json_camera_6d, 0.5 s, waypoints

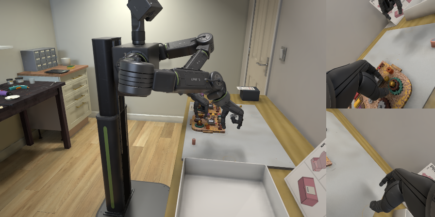R 264 69 869, 0 93 35, 100 -1 2, 27, tips 13 12 105, 13 67 105, 6 36 63, -8 34 55, -18 32 50. L 188 38 1119, 0 94 34, -92 -14 38, 11, tips 13 -23 105, 13 -56 106, 5 -37 58, -8 -35 51, -18 -34 46. Base. Camera 1314, 0 -94 -35
{"right": {"position": [0.264, 0.069, 0.869], "rotation": [-0.020, -0.355, 0.935, 1.000, -0.009, 0.017], "gripper": 0.027, "thumb": [0.013, 0.012, 0.105], "index": [0.013, 0.067, 0.105], "middle": [0.006, 0.036, 0.063], "ring": [-0.008, 0.034, 0.055], "little": [-0.018, 0.032, 0.050]}, "left": {"position": [0.188, 0.038, 1.119], "rotation": [-0.402, 0.316, -0.859, -0.916, -0.137, 0.378], "gripper": 0.011, "thumb": [0.013, -0.023, 0.105], "index": [0.013, -0.056, 0.106], "middle": [0.005, -0.037, 0.058], "ring": [-0.008, -0.035, 0.051], "little": [-0.018, -0.034, 0.046]}, "base": [0.000, 0.000, 0.000]}

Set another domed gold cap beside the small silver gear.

{"right": {"position": [0.264, 0.069, 0.870], "rotation": [-0.019, -0.353, 0.935, 1.000, -0.009, 0.017], "gripper": 0.028, "thumb": [0.013, 0.011, 0.104], "index": [0.013, 0.066, 0.105], "middle": [0.006, 0.036, 0.063], "ring": [-0.008, 0.034, 0.055], "little": [-0.017, 0.032, 0.050]}, "left": {"position": [0.293, -0.032, 1.268], "rotation": [-0.403, 0.313, -0.860, -0.915, -0.138, 0.378], "gripper": 0.014, "thumb": [0.013, -0.020, 0.105], "index": [0.013, -0.058, 0.106], "middle": [0.005, -0.036, 0.062], "ring": [-0.008, -0.034, 0.055], "little": [-0.018, -0.034, 0.049]}, "base": [0.000, 0.000, 0.000]}
